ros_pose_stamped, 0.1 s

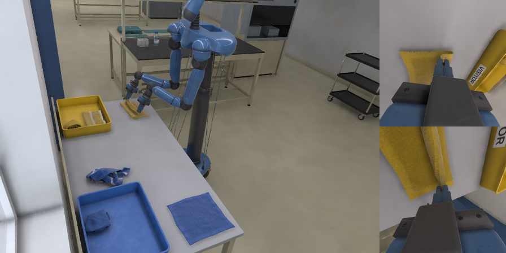R 453 -298 884, 45 5 -89, 89 9 46, 4. L 424 -61 884, 45 4 -89, 89 9 45, 4. Base. Camera 1051 1846 2045, -43 -73 -54, -89 44 11
right_pose: {position: {x: 0.4531, y: -0.2982, z: 0.8843}, orientation: {x: 0.652, y: 0.721, z: 0.175, w: 0.156}}
right_gripper: {position: 0.0042}
left_pose: {position: {x: 0.4239, y: -0.0608, z: 0.8840}, orientation: {x: 0.651, y: 0.722, z: 0.172, w: 0.158}}
left_gripper: {position: 0.0041}
base: {forward: 0.0000, left: 0.0000, turn_left: 0.000}

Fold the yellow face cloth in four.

right_pose: {position: {x: 0.4313, y: -0.3004, z: 0.8675}, orientation: {x: 0.647, y: 0.718, z: 0.190, w: 0.172}}
right_gripper: {position: 0.0015}
left_pose: {position: {x: 0.4023, y: -0.0631, z: 0.8673}, orientation: {x: 0.647, y: 0.719, z: 0.189, w: 0.172}}
left_gripper: {position: 0.0000}
base: {forward: 0.0000, left: -0.0001, turn_left: 0.000}
